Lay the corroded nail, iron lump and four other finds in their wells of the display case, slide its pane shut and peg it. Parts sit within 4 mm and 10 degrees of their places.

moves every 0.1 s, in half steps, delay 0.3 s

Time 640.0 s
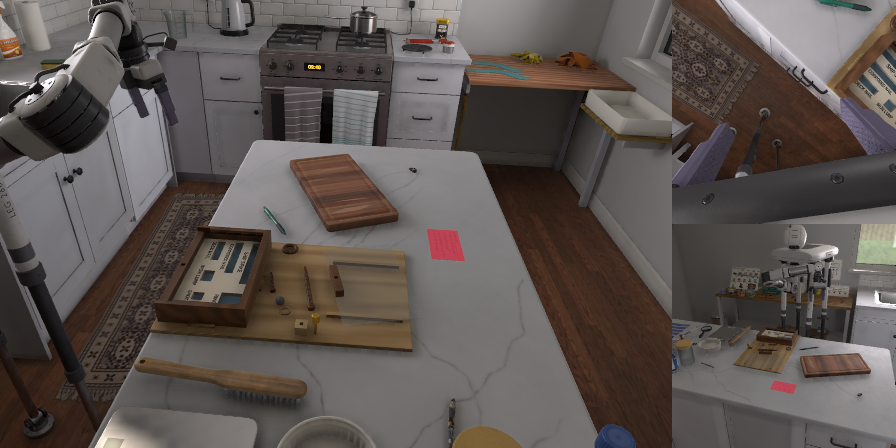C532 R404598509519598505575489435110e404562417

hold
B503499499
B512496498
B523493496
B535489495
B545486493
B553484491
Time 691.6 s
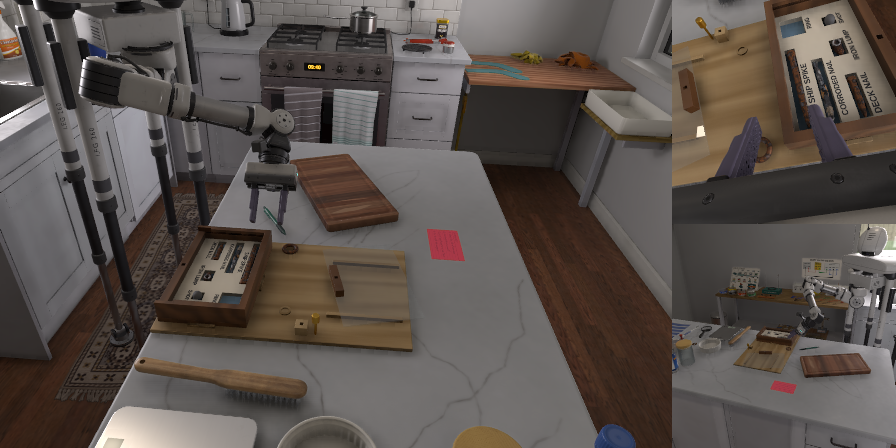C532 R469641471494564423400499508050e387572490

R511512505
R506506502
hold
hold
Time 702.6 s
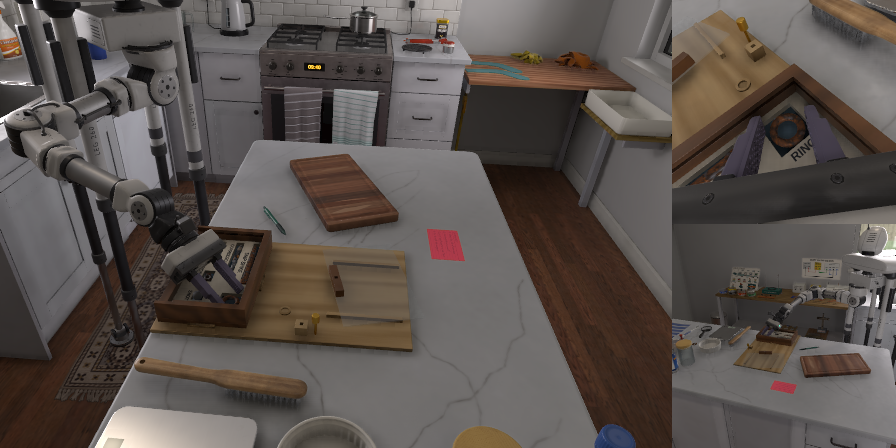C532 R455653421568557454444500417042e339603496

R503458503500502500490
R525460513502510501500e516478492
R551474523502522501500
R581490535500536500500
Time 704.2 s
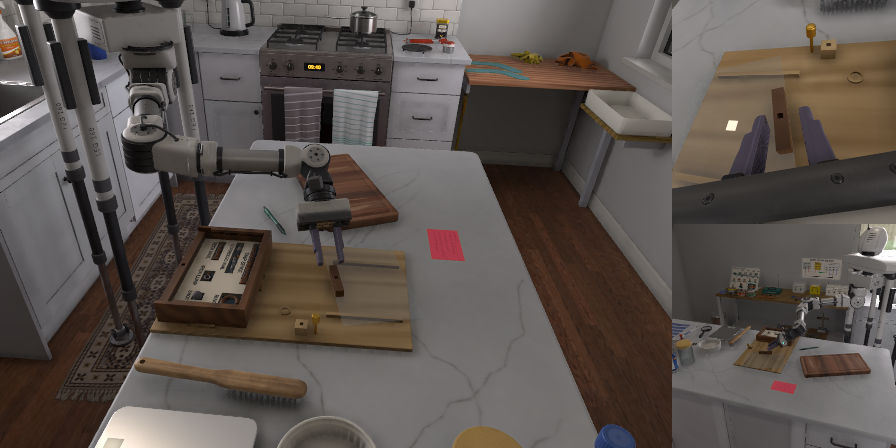C532 R503648444516557419402500481032e401607489

hold
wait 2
R500504496500500500497
R502508490e506490500
R505516483e508484501
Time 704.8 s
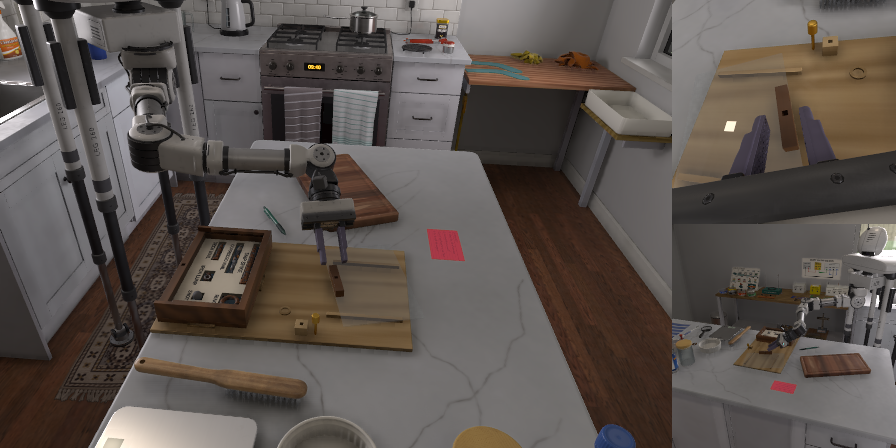C532 R504648444514558420402500482032e404607490

R506520474e510490502
R506526474
R504526480
R503520488
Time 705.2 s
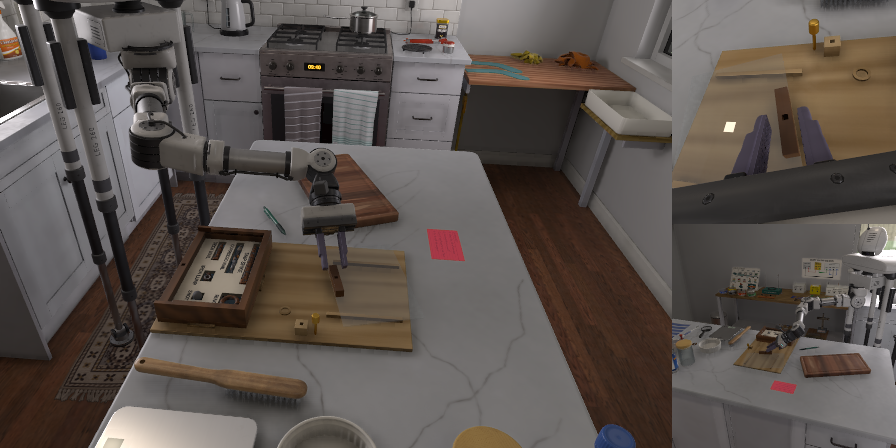C532 R504650442514558419402500483029e405605490

R502510496
R500504500
R500502500498500499500
hold
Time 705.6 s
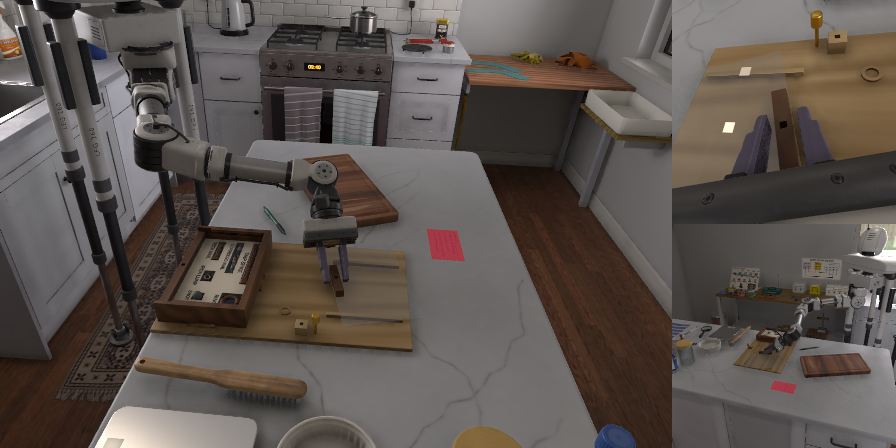C532 R505655438514558420402500483029e406606490

R500498500500500500471
R500498500
hold
hold
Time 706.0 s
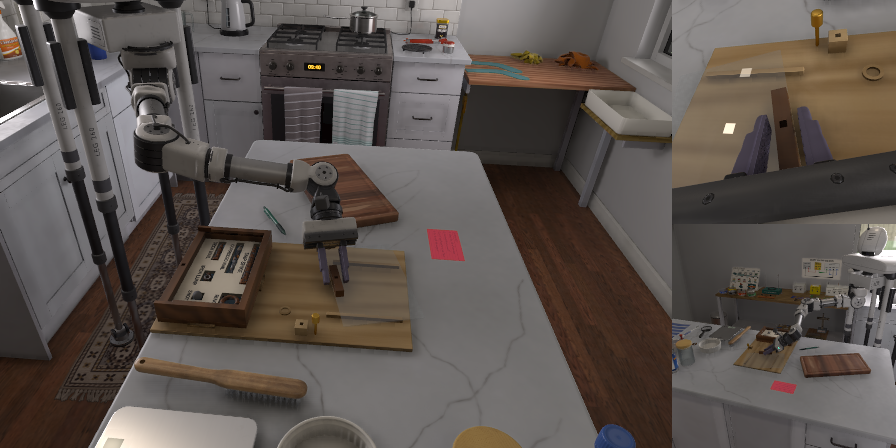C532 R505655438514557419402500483029e406607491

hold
hold
hold
hold
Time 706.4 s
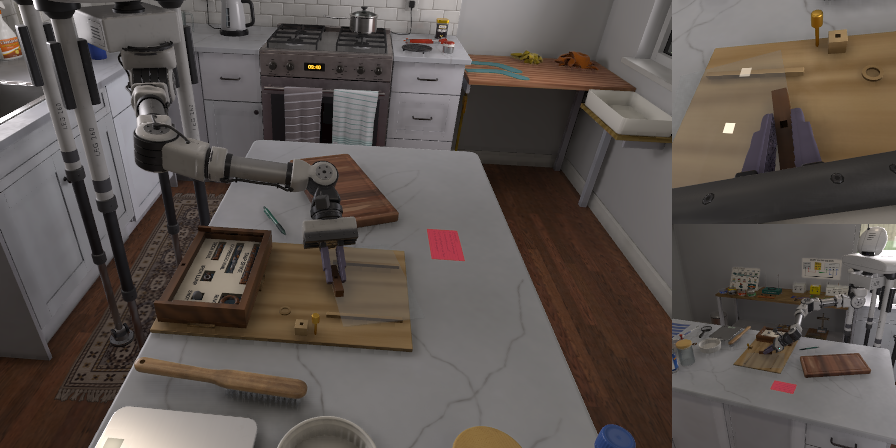C532 R505655438514557419402500483017e406607491

R496492500
R489482500
R480462501
R471446501500502500500
R461434501500504500500
R452430502
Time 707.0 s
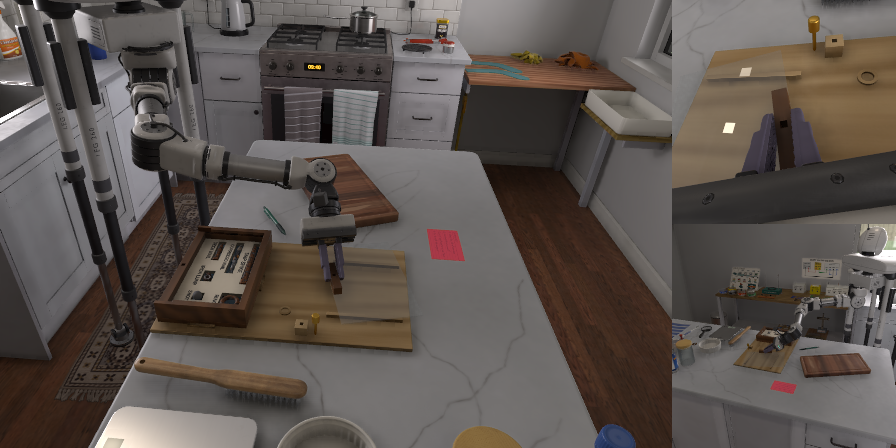C532 R504653438514557419402500482017e405606490

R438440503498504499500
R425454504498506499500
R410474504500508500500
R396488505500508500500e414482495
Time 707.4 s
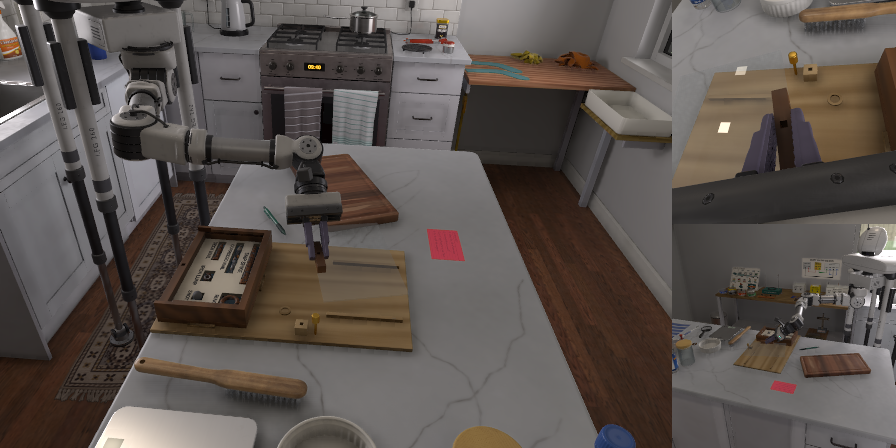C532 R495639438513557419401500484017e397599488

R390496504497508501500
R386498505497508501500
R385500507500508500500
R385500507500508500500
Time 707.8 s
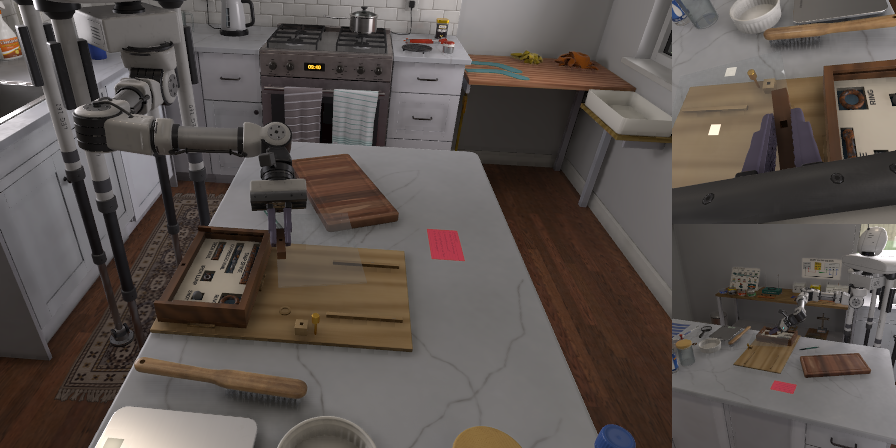C532 R475634439509556418401500489017e381595486

R385500507500508500500
R383502506497508501500
R385502507497508501500
R385502507500510500500e400492543
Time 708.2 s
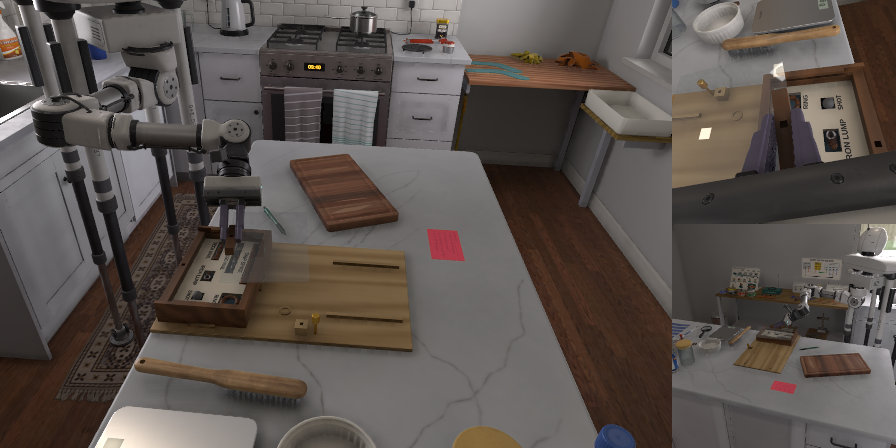C532 R450633441504556417400499494017e359593489

R387504505500510500500e404490549
R387510505499508502500
R389518506497508501500
R394522506498508499500
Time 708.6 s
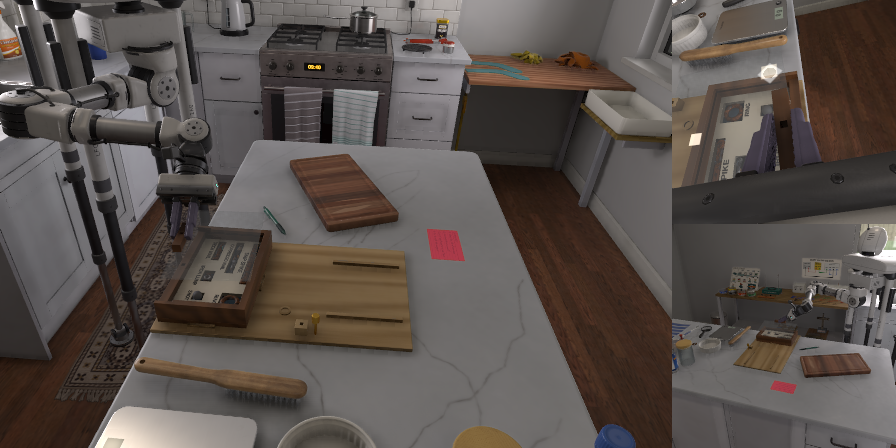C532 R425634442499555417400499500017e338592497

R404526506500506500500
R420526506500506500500e442504556
R445518503
R467510501
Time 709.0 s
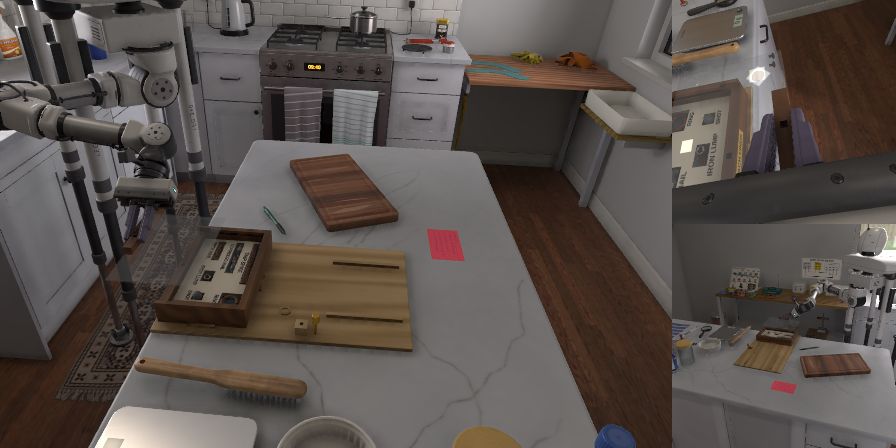C532 R402638444494554416400498506017e319593510

R485504500500502500500
R494502500
hold
hold
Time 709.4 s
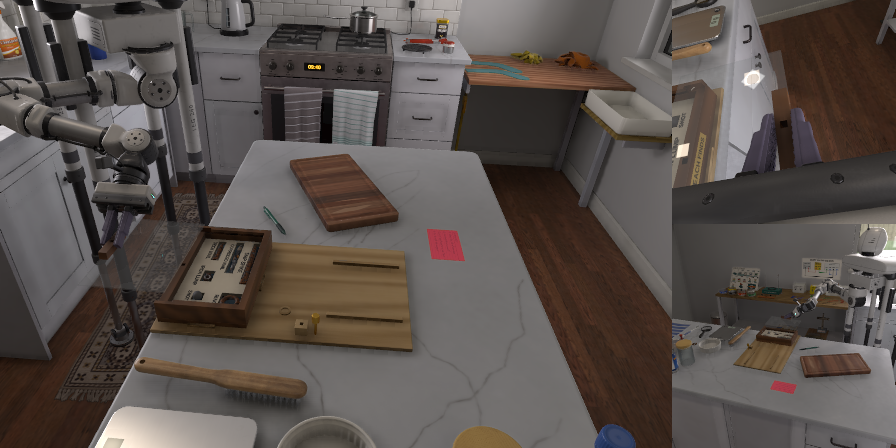C532 R391641445492554416400498508017e310594519

hold
R500502500
R500506500
R500510500498500499500
R500514500
R499514502
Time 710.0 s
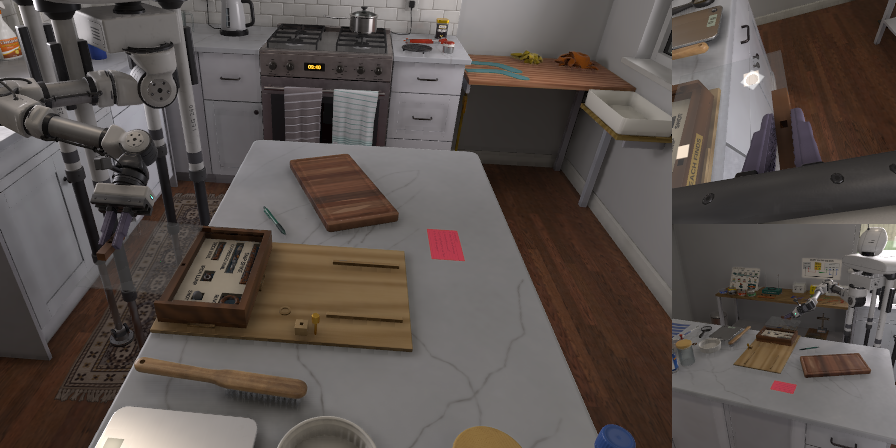C532 R391642445492554416400498508017e309594520

R501512503
R502512505501500498500
R503512503503500499500
R506510500504500500500
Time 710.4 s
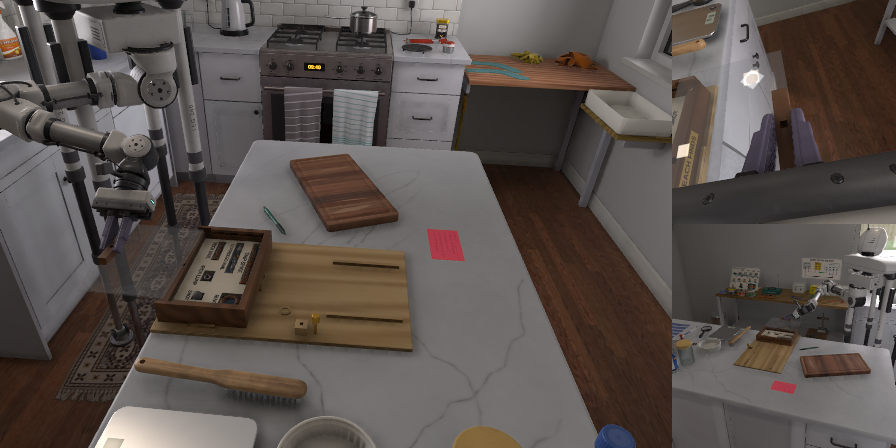C532 R391645445492553416400498508017e309596519

R509512499504500500500
R516510498504500502500
R520504498
R519500497
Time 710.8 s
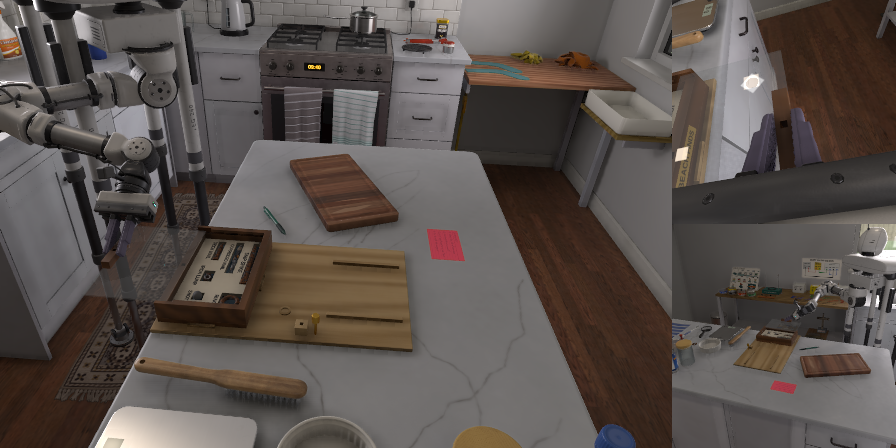C532 R392647445492556417400499508017e310598519

R512502498
R507500499
hold
hold
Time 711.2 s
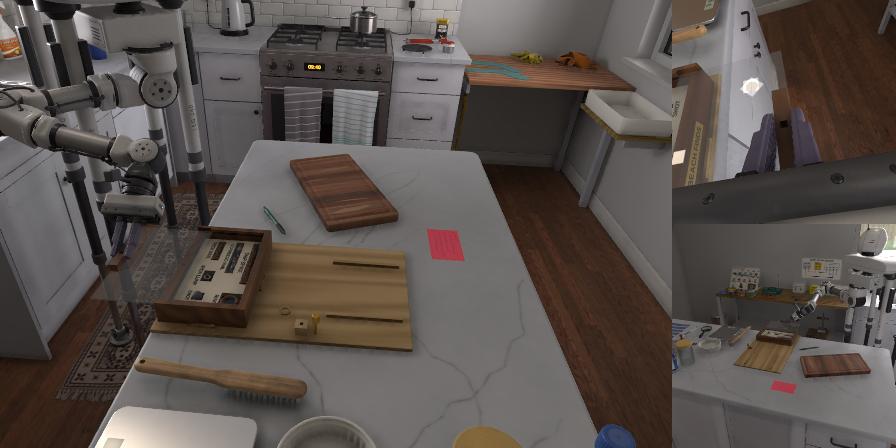C532 R396648445492557418400499508017e313599515

hold
R507500499
R518500499
R536502497498500499500e529500471
R552502495
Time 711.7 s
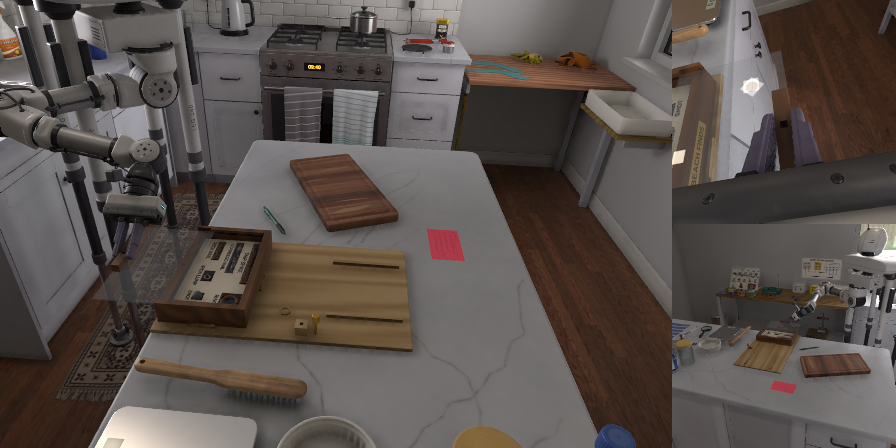C532 R396648445492557418400498508017e313599515

R567500495500500500500
R578500495
R580500494501500498500
R574500494
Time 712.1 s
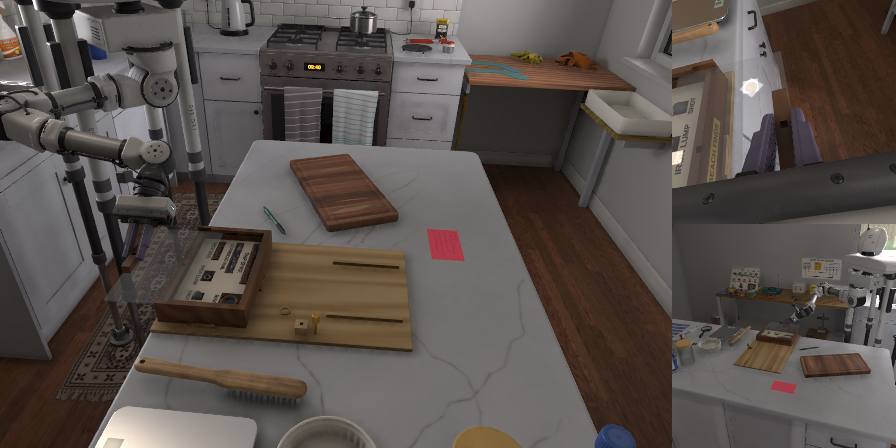C532 R403649444492556418400499508017e319599509

R558500496
R543502496
R525502497
R512502498501500498513
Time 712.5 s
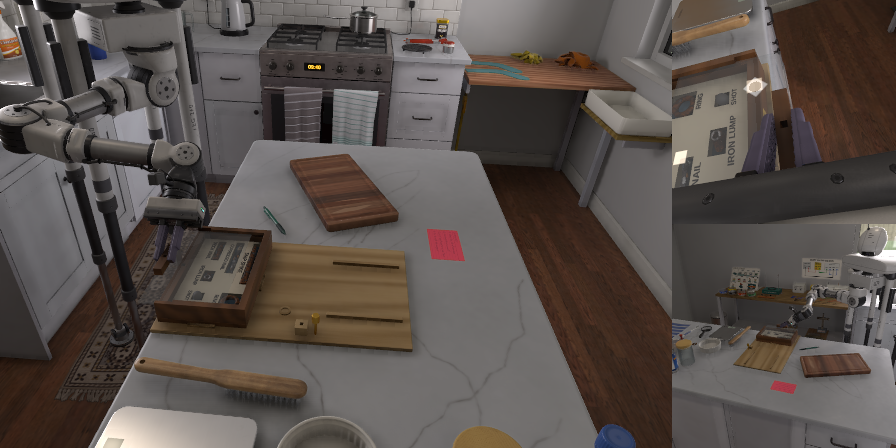C532 R420648443492557418400499509017e334602499

R504502500
hold
hold
hold
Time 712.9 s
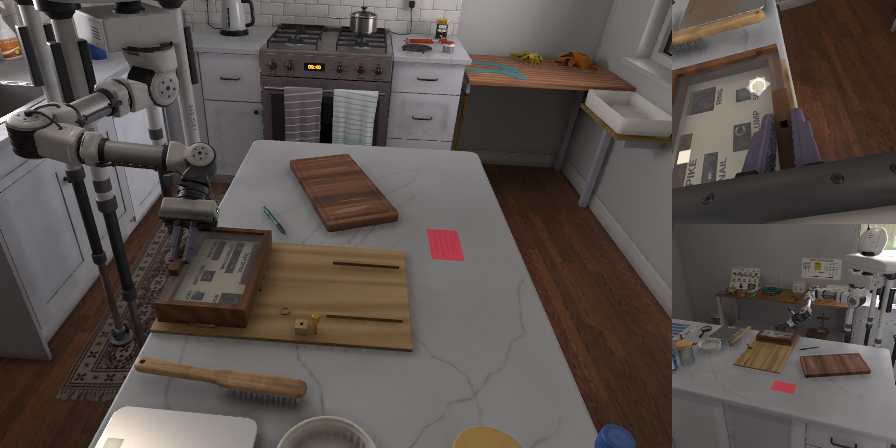C532 R426648442492557418400499509017e340603495

hold
hold
hold
R502500501
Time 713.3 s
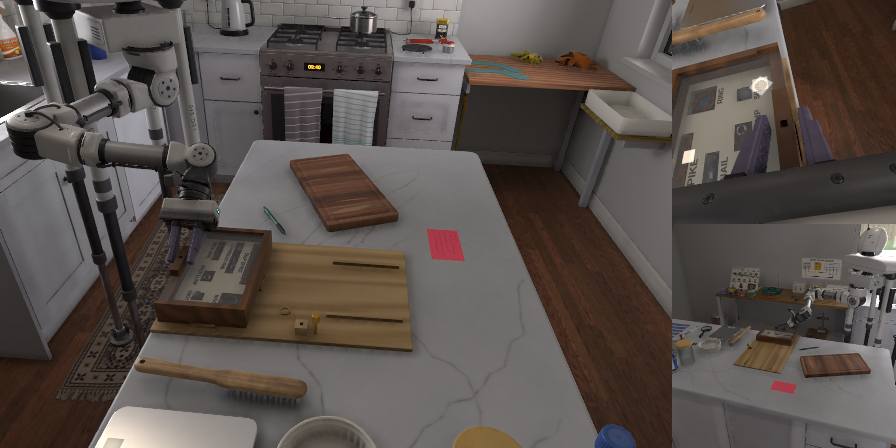C532 R426649442493557418400499508030e340603495

R503500499
R505500498
R507500499
R508500501
R506500500
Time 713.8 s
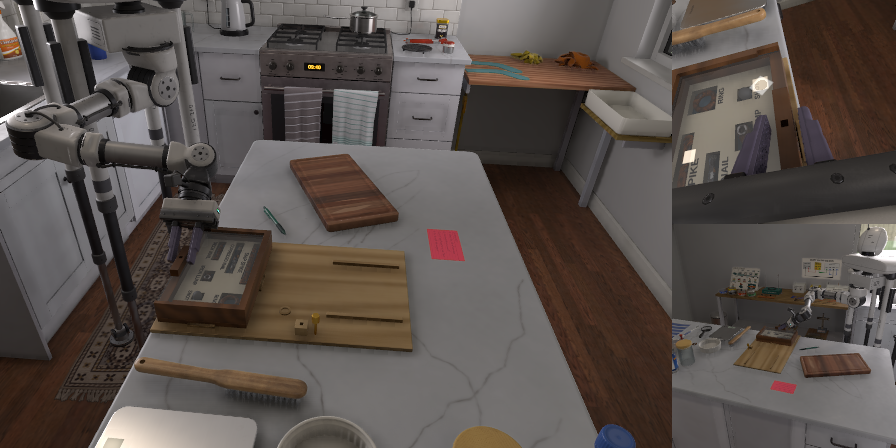C532 R426649442493557418400500509030e340603495

hold
hold
hold
R500494500
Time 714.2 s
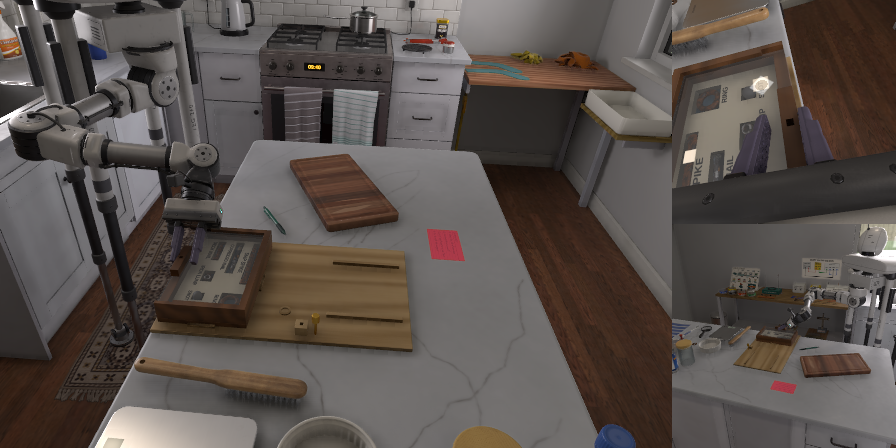C532 R428649442493557418400500509030e341604495

R500484500
R500470500
R505460498500498500503e503476499
R532464485500496500500e524474488
R562474469498492499500
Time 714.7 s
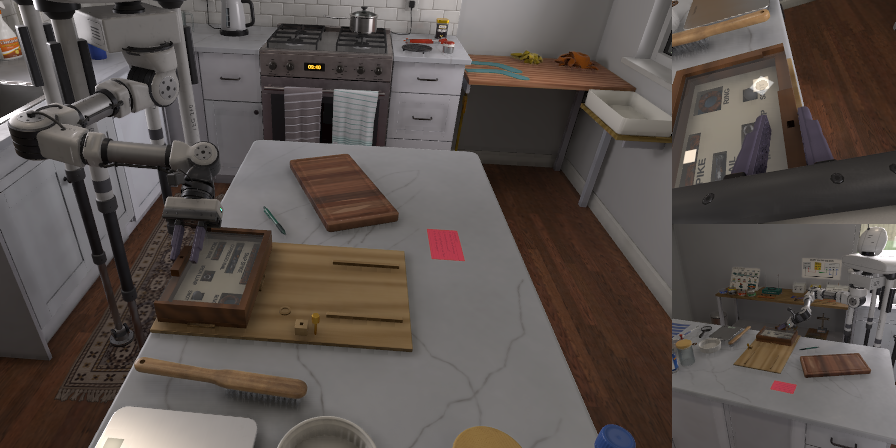C532 R428647442493557418400500508030e341603495

R592490456498490499500
R608498447498488499500
R615504446498486499500
R617506447498486499500
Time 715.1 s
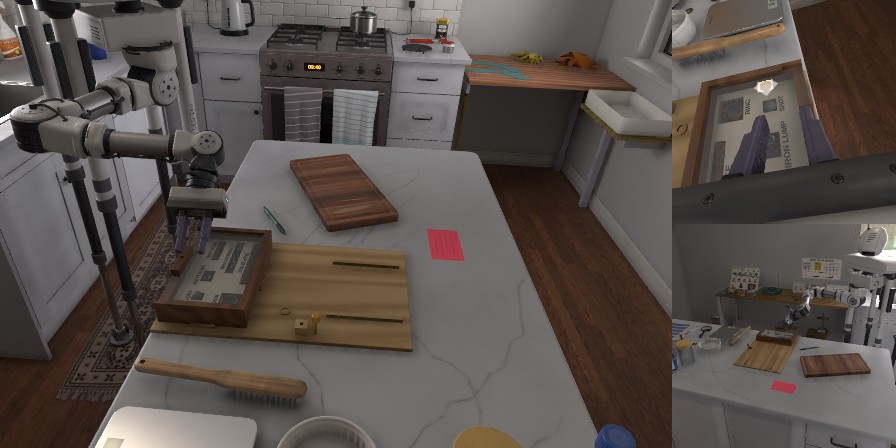C532 R435640439496557418400500505033e346599492

R617506447498486499500
R618504445498486499500
R615504446498486499500
R609504450498486499500e600500504
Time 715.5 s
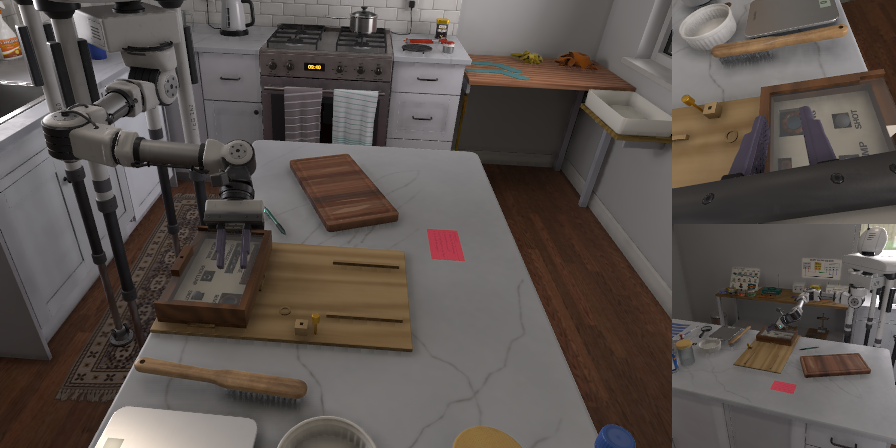C532 R462641426504556417400500495033e371601486

R593504458498488499500
R572502467498490499500
R548502479498492499500
R528502485
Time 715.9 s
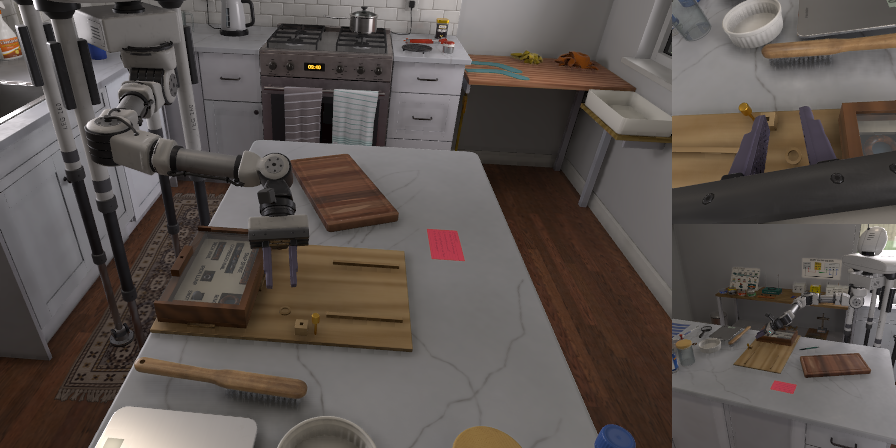C532 R483641416511555417401500487033e388602486

R512502492
R505502498
hold
R500500500
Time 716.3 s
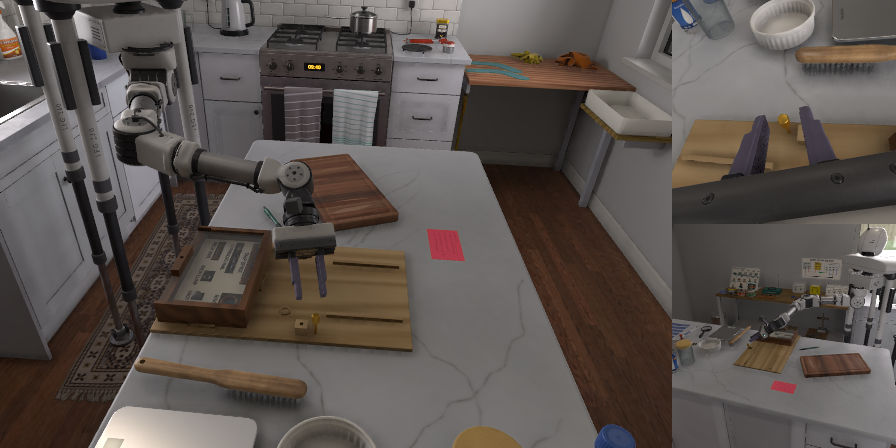C532 R494642410515555418402500482033e399602488

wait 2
R501508492500500500493
R503516486
R506526481
R507530479
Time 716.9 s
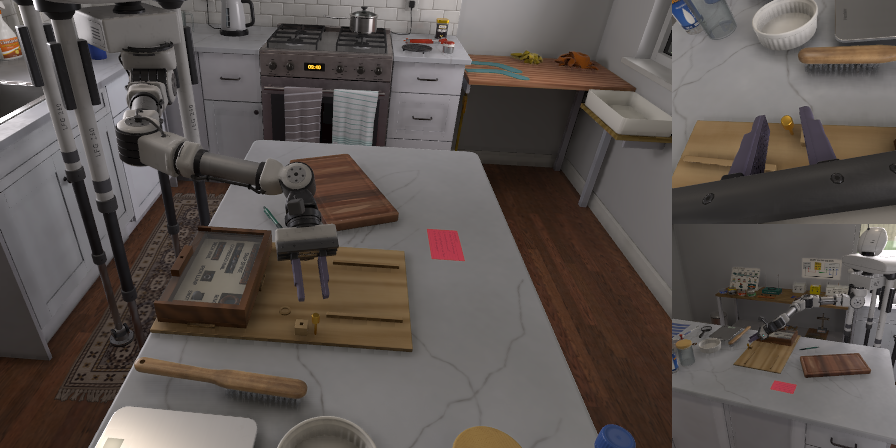C532 R495642410515554418402500482033e399602488

R502526484
R501516492
hold
R500502500
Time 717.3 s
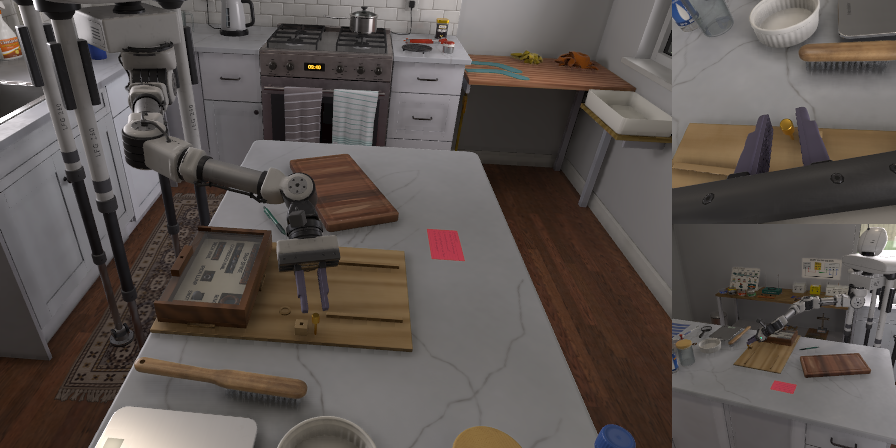C532 R495647406515555418402500482026e402605489

R500500500500500500475
hold
hold
hold
R500500500
